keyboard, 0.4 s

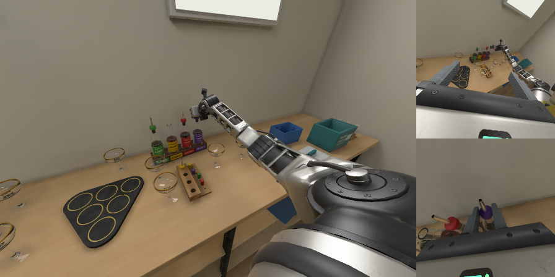R -62 303 720, -35 57 74, 91 0 42, 27. L -379 -41 -21, 24 33 91, 97 -19 -18, 110. Base. Head -42 32. Camera 527, 0 53 85, 100 0 0

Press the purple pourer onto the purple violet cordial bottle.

R> r3 x27
